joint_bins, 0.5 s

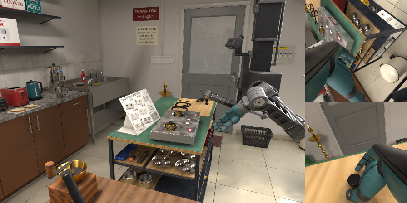R joints -15 29 37 102 -12 -65 115, 383 -754 884, 66 -37 -66, -48 -88 1, 31, tips 15 15 124, 15 79 125, 6 44 75, -10 40 65. L joints 143 123 -105 103 -80 95 56, 346 642 1105, 71 29 -64, -3 92 38, 96, tips 15 12 123, 21 -106 124, 4 -106 125, -13 -107 122. Torso joints 338. Base. Camera 521 1617 1496, 16 -95 -26, -99 -16 0

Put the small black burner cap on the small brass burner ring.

128 128 128 128 128 128 128 0 128 132 127 128 121 128 128 128 128 128 128 128 128 128 128 128 128 128 128 255 128 128 128 128 128 128 128 128 128 128 128 128 128 128 128 128
